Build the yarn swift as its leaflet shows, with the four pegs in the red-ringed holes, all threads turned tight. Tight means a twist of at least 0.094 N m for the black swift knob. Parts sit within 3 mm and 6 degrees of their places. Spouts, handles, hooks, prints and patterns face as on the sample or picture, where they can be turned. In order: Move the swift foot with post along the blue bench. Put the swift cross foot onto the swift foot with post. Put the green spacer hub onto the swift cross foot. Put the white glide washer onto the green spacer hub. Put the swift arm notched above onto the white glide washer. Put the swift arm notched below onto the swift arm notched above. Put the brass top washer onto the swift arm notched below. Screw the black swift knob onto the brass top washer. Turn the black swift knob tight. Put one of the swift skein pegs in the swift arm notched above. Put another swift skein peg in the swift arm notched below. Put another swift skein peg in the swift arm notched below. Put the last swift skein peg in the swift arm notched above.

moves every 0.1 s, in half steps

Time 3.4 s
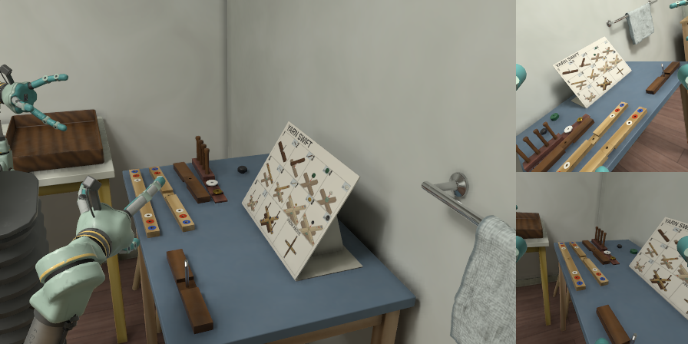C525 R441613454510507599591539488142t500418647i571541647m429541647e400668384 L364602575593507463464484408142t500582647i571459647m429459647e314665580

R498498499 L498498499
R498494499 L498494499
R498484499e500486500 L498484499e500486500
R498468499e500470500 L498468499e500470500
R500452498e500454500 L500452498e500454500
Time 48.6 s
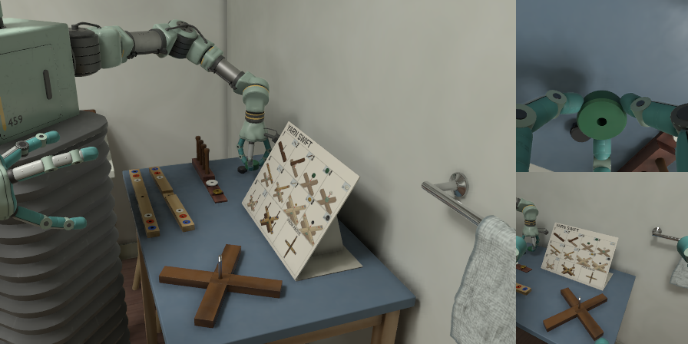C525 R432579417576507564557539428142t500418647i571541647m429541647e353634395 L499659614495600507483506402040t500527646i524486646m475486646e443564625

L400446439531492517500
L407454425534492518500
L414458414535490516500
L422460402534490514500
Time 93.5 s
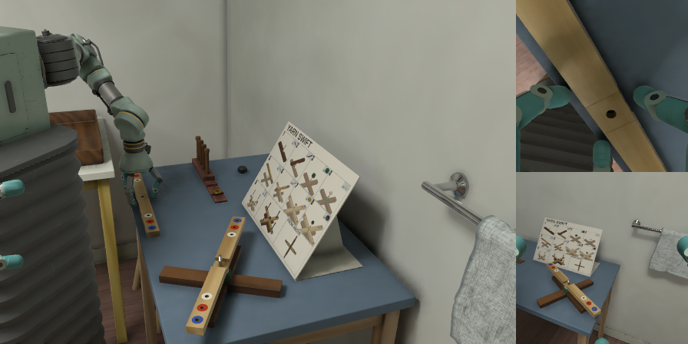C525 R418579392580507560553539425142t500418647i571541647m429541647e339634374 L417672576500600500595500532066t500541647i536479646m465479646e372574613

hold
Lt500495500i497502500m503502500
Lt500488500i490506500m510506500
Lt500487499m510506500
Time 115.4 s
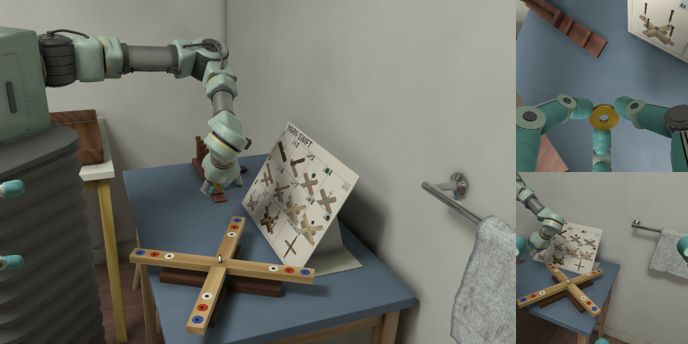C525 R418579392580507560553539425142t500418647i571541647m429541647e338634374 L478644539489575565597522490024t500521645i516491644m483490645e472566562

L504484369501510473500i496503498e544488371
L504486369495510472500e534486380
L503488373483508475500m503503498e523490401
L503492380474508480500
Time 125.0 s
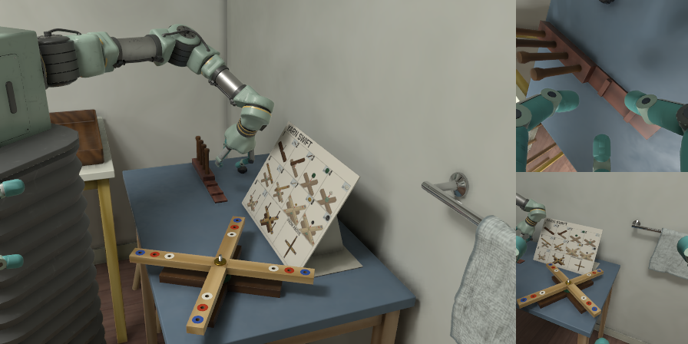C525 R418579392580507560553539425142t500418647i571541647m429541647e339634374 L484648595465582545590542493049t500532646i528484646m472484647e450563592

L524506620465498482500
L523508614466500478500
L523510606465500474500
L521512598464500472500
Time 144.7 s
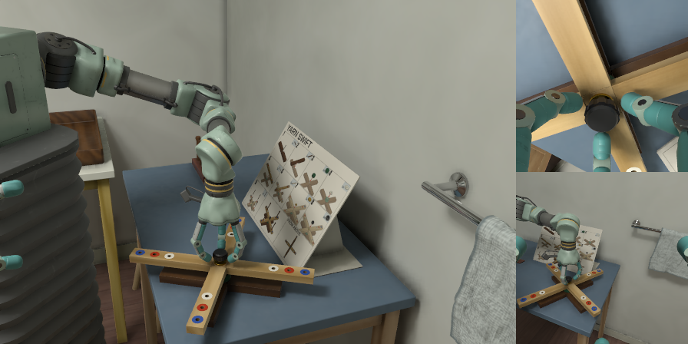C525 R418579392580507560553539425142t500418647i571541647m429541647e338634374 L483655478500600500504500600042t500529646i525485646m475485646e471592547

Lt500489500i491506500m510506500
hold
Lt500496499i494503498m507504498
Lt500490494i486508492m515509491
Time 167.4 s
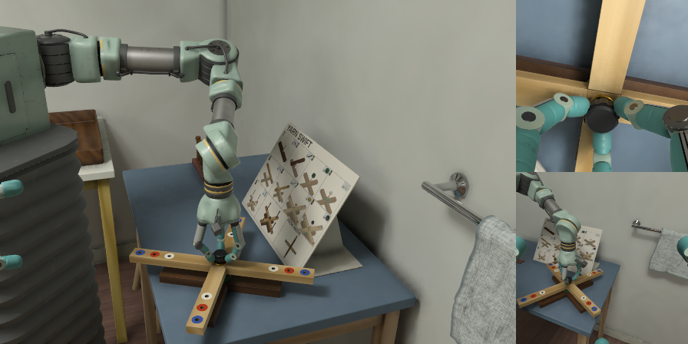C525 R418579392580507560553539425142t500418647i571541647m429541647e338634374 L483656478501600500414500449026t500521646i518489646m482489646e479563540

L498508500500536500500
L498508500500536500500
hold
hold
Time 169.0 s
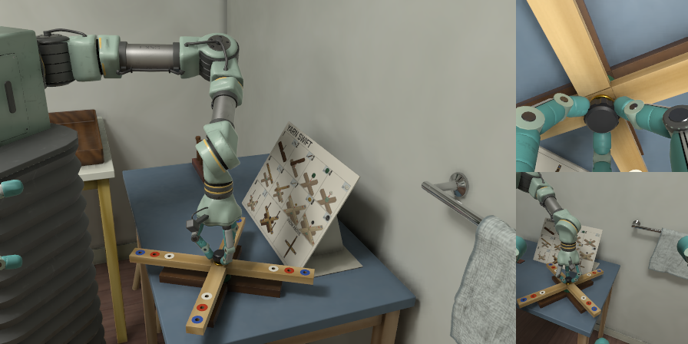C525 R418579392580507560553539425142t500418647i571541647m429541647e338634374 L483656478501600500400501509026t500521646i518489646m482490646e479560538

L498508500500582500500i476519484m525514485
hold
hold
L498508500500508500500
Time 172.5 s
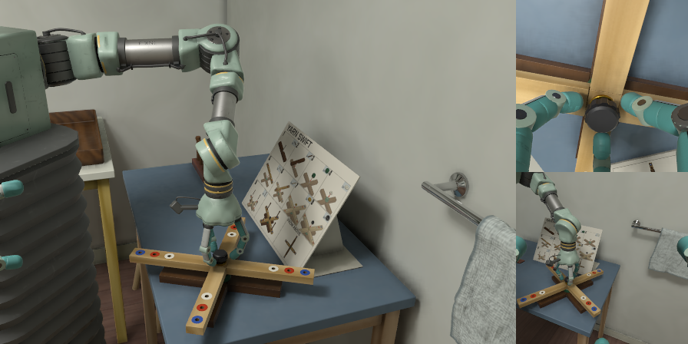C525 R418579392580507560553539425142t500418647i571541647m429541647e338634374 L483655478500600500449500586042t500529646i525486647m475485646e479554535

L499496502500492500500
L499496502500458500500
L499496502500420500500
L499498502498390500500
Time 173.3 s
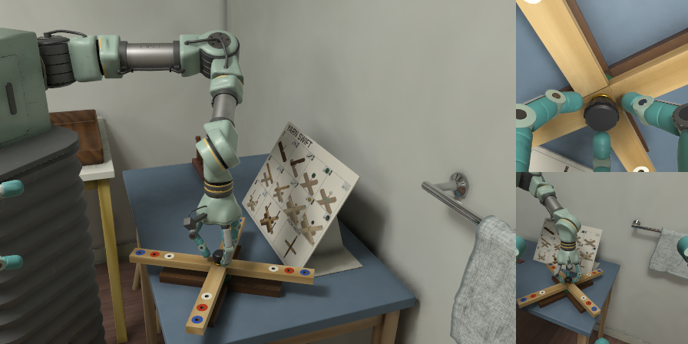C525 R418579392580507560553539425142t500418647i571541647m429541647e339635374 L483655478500600500400500504042t500529646i525486647m475485646e479558538

L498496500498370500500
L499498502498370500500
L499498502498370500500
L499498502500368500500
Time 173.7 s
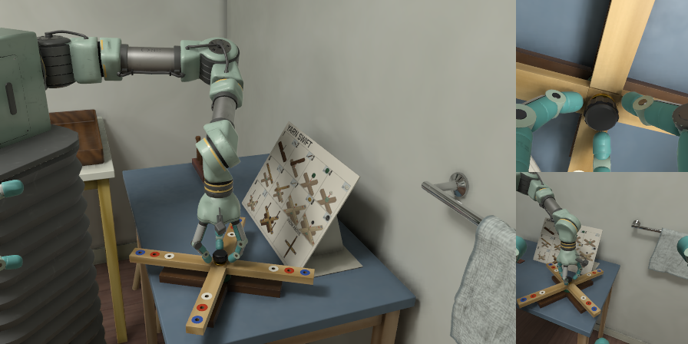C525 R418579392580507560553539425142t500418647i571541647m429541647e339635374 L483655478500600500424500435042t500529646i525486647m475485646e479563540

L499498502500368500500
L498498500500368500500
L498498500498376500500
L498498500498410500500
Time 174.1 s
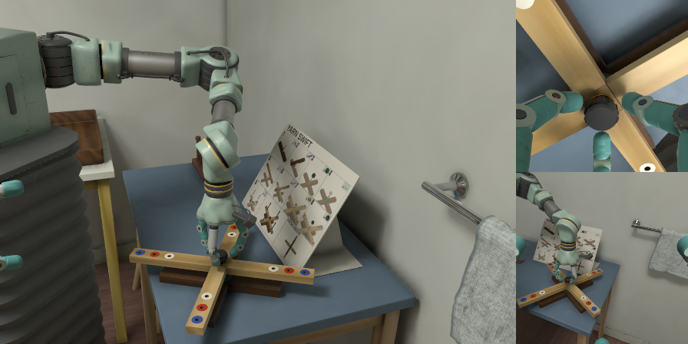C525 R418579392580507560553539425142t500418647i571541647m429541647e339635374 L483655478500600500486500401042t500529646i525486647m475485646e478567542

hold
hold
Lt500497500i496502500m503502500
Lt500489500i490505500m510506500
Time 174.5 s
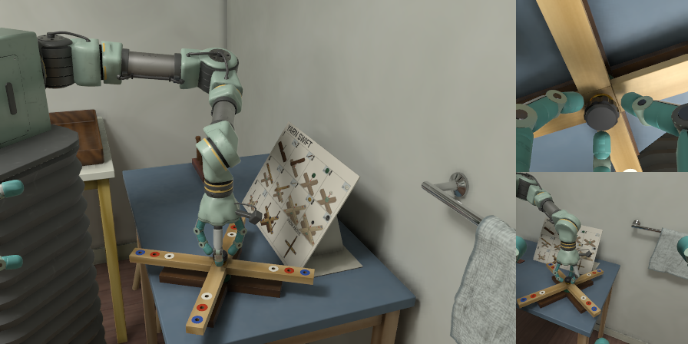C525 R418579392580507560553539425142t500418647i571541647m429541647e339635374 L483655478500600500500500400039t500527646i523487647m477486646e478569543

Lt500489500i491505500
Lt500495498i493504497m507504497
L499498502t500491495i485509491m513508492
Lt500488493i481511488m517510489
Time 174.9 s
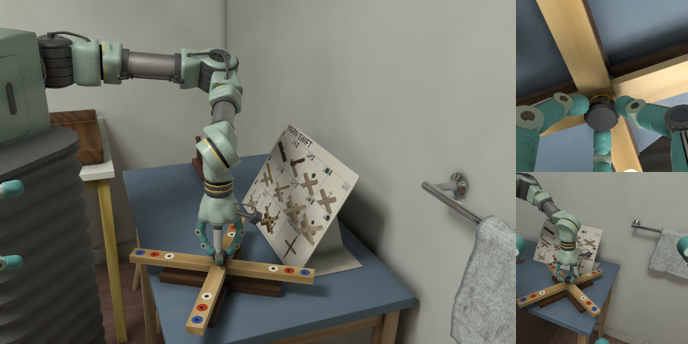C525 R418579392580507560553539425142t500418647i571541647m429541647e339635374 L483655478500600500499500400028t500522646i519489646m481490646e478569543

Li482510490m517509491
Lt500487494
Li482510490m517508491
Li481510490m518509491
Lt500486494m518509490
Li480511489m519509490
Lt500486493m519509489
L498498500t500485493i479511488m520510489
L498506500
L498508500500524500500i478512487m521510488
L498508500500566500500t500484493m522511488
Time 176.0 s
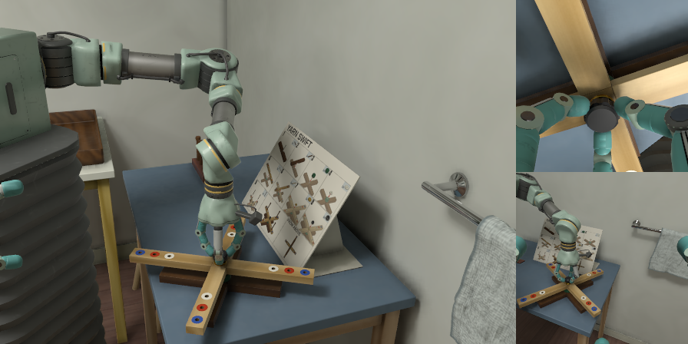C525 R418579392580507560553539425142t500418647i571541647m429541647e339635374 L483656478500600500497500400027t500521645i519489646m481490645e478569543

L498508500502582500500t500483492i476514485m524512486
L498506500502564500500
L499506502
L499506502500512500500
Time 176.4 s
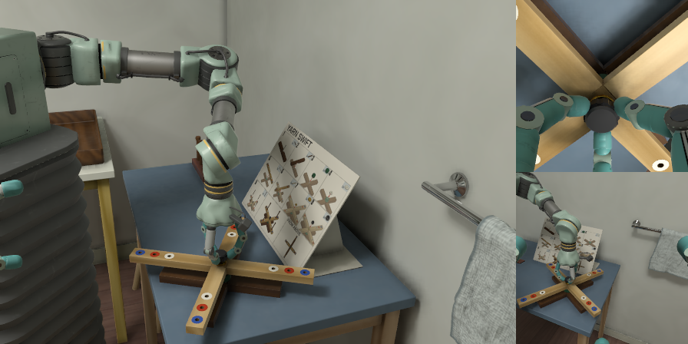C525 R418579392580507560553539425142t500418647i571541647m429541647e339635374 L483656478500600500462500407026t500521645i519489646m482490645e478567541

hold
hold
L499506502500546500500
L499506502500582500500
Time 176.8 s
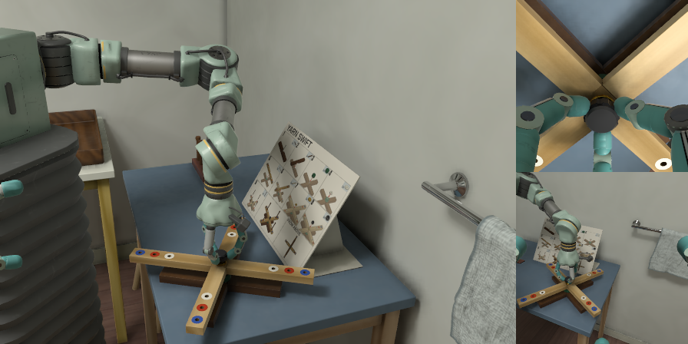C525 R418579392580507560553539425142t500418647i571541647m429541647e339635374 L483656478500600500457500410026t500521645i519489645m482490645e478567541

L499506502500580500500
L499506502500550500500
hold
hold
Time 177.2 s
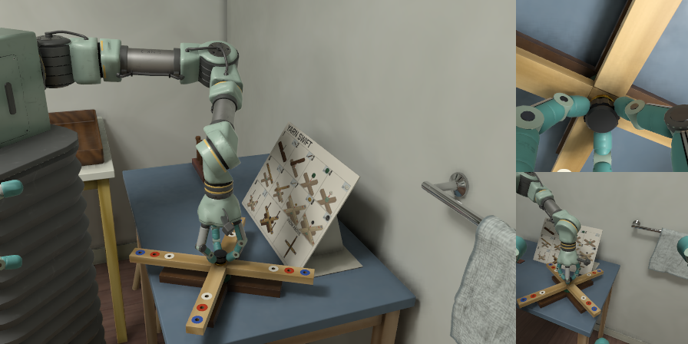C525 R418579392580507560553539425142t500418647i571541647m429541647e339635374 L483656478500600500428500430026t500521645i519489645m482490645e479565541

hold
hold
L498506500500546500500
L498506500502584500500
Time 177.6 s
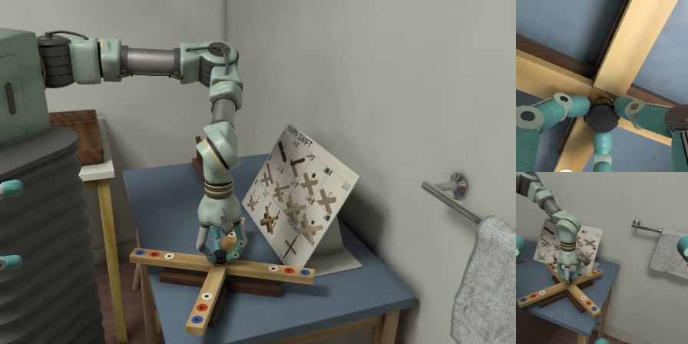C525 R418579392580507560553539425142t500418647i571541647m429541647e339635374 L483656478500600500425500434026t500521645i519489645m482490645e479564541

L498506500502582500500
hold
L499506502500520500500
Lm525511486
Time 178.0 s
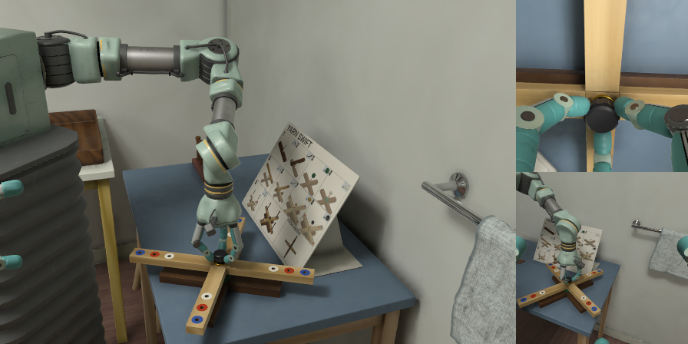C525 R418579392580507560553539425142t500418647i571541647m429541647e339635374 L483656478500600500407500464026t500521645i518489645m481490645e479562539

hold
hold
L498506500500546500500
L498506500500584500500
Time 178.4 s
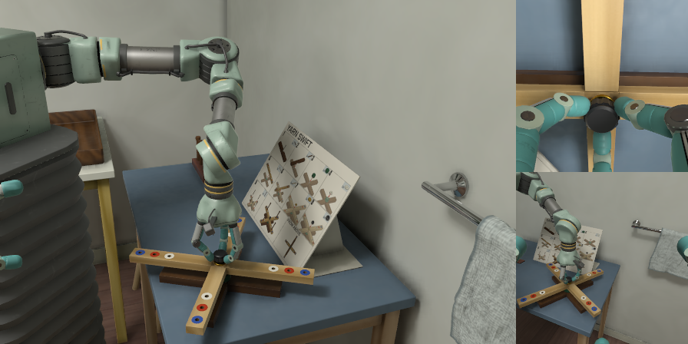C525 R418579392580507560553539425142t500418647i571541647m429541647e339635374 L483656478500600500405500469026t500521645i519490645m482490645e479562539

L498506500500582500500e502484483
hold
hold
hold
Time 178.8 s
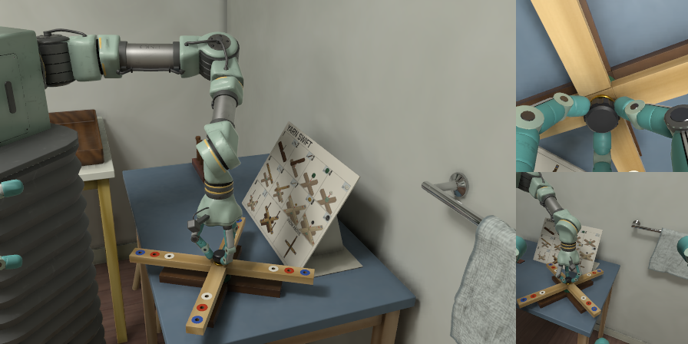C525 R418579392580507560553539425142t500418647i571541647m429541647e338634374 L483656478500600500400500503026t500521645i519490645m482490645e479559538

hold
hold
L498506500500546500500
L498506500500584500500
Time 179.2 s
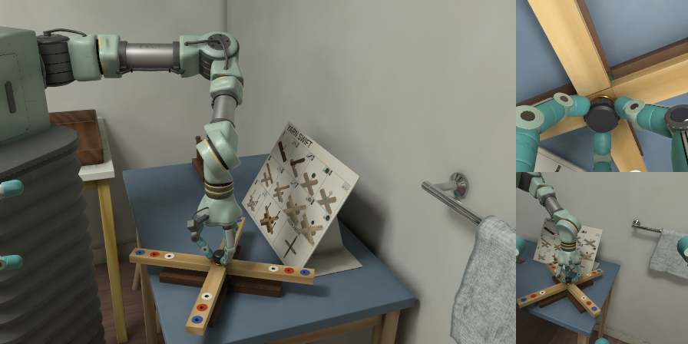C525 R418579392580507560553539425142t500418647i571541647m429541647e338634374 L483656478500600500400500509026t500521645i519490645m482490645e479559537

L498506500500582500500
hold
hold
hold
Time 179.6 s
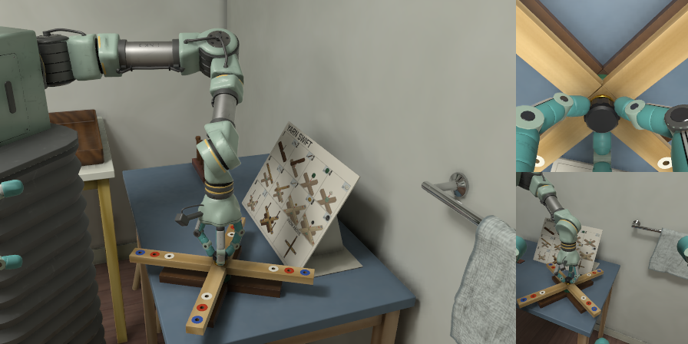C525 R418579392580507560553539425142t500418647i571541647m429541647e338634374 L483656478500600500409500542026t500521645i519490645m482490645e479557536

hold
L496506501500502500500
L496506501500526500500
L496506501500568500500
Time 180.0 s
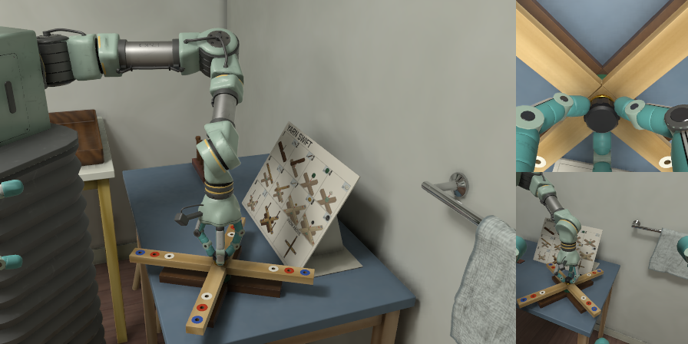C525 R418579392580507560553539425142t500418647i571541647m429541647e338634374 L483656478500600500411500545026t500521645i519490645m482490645e479557536

L496506501500584500500
L496506501500564500500i476512486
hold
hold
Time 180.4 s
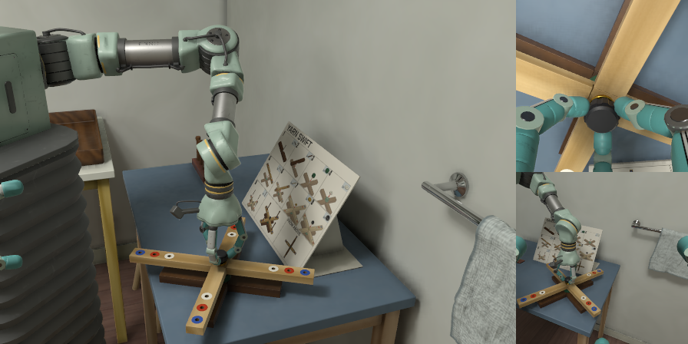C525 R418579392580507560553539425142t500418647i571541647m429541647e338634374 L483656478500600500433500574027t500521645i518489645m481490645e479555535

hold
hold
L498502500500502500500i477514486m526509486
L496496501t500487494i482511490m520508490
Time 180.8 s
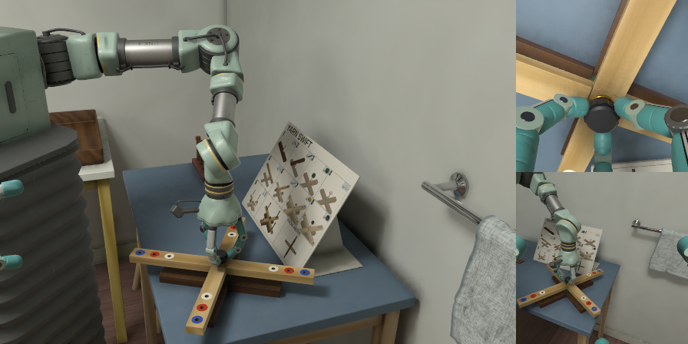C525 R418579392580507560553539425142t500418647i571541647m429541647e338634374 L483656478500600500434500575027t500521645i518489645m481490645e479555535

Lt500495498i493504497m507503497
Lt500501500i500499500m499500500
Lt500502500i502499500m499499500
L499498502t500503500i503499500m498499500
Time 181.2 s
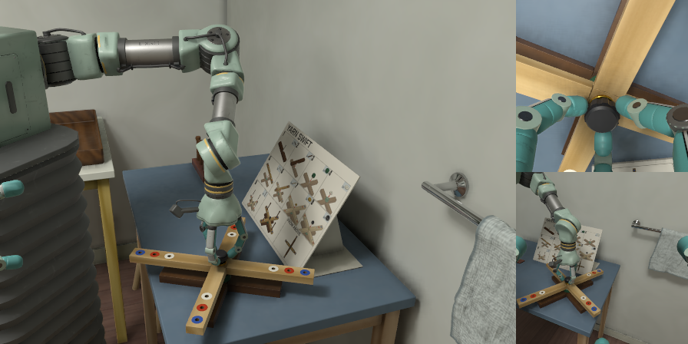C525 R418579392580507560553539425142t500418647i571541647m429541647e338634374 L483656478500600500434500575032t500523645i520487646m478489646e479555535

Lt500503500i503499500m498499500
L499498502t500502500i502499500
Li502499500m498499500
Lt500502500i502499500m498498500
L498496500t500502501i502499500
L498494500500494500500t500502501m499498500
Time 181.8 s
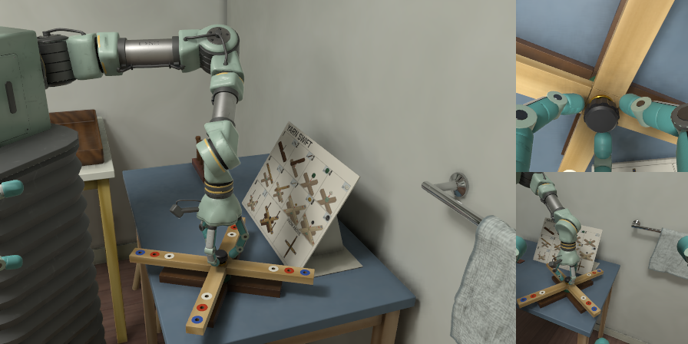C525 R418579392580507560553539425142t500418647i571541647m429541647e338634374 L483656478500600500434500575039t500527646i523486646m476487646e479555535

L498494500500458500500t500502501i502500501m499499501
L498494500500420500500
L499498502500388500500
L499498502500376500500
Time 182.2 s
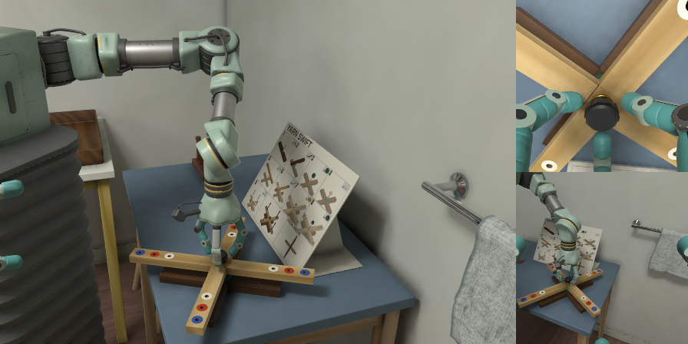C525 R418579392580507560553539425142t500418647i571541647m429541647e338634374 L483655478500600500412500548042t500529646i525486647m475486647e479556536

L499498502500370500500
L499498502500370500500
L498496500498368500500
L498498500498370500500
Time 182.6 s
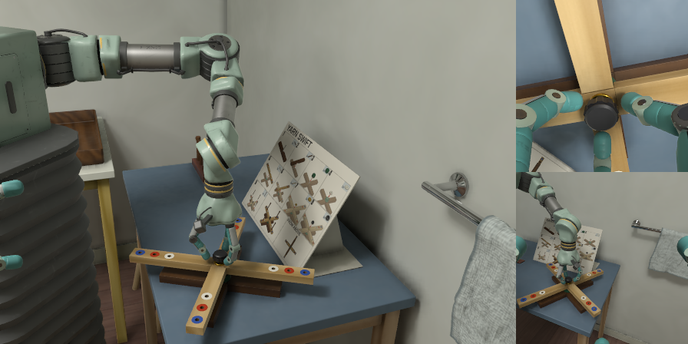C525 R418579392580507560553539425142t500418647i571541647m429541647e338634374 L483655478500600500403500477042t500529646i525486647m475486647e479561539

L498498500498368500500
L499498502500370500500
L499498502500368500500
L499498502500370500500e498522507
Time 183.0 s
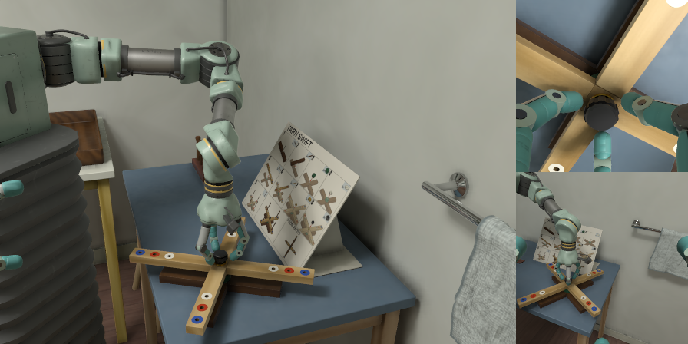C525 R418579392580507560553539425142t500418647i571541647m429541647e338634374 L483655478500600500444500417042t500529646i525486647m475486647e479565541

L499498502500370500500
L498496500498376500500
L498496500500410500500
L498498500500450500500
